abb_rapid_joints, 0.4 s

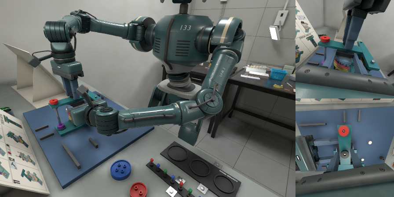R joints 102 35 -104 86 -79 85 -134, 520 -173 1002, 0 0 -100, 6 -100 0, 34. L joints 57 6 -61 56 128 -57 95, 523 -145 966, -13 -98 -18, -99 13 -1, 51. Torso joints 407. Base. Camera 759 342 1249, -72 -52 -46, -60 80 3
T_ROB_R: MoveAbsJ [102.5,34.5,-103.5,85.7,-79.0,84.5,-134.0], vmax, fine, tool0;
T_ROB_R: g_MoveTo 33.9;
T_ROB_L: MoveAbsJ [56.6,6.1,-60.9,55.9,127.6,-56.7,95.5], vmax, fine, tool0;
T_ROB_L: g_MoveTo 51.2;
Set_torso [406.8];
Set_base [0.0,0.0,0.0];

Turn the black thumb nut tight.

T_ROB_R: MoveAbsJ [100.9,34.8,-101.2,85.8,-80.4,85.8,-163.0], vmax, fine, tool0;
T_ROB_L: g_MoveTo 41.7;
Set_base [-0.1,-0.2,0.0];
